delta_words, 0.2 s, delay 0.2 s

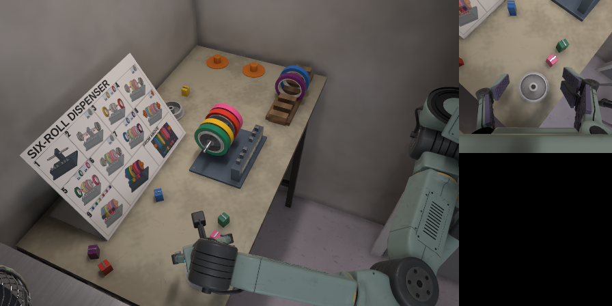R -68 771 401, -15 83 53, 96 0 27, 95. Base. Camera 864, -1 74 67, 100 1 0

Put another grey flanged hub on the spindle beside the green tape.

R left 1 down 21 near 11 ccw 1
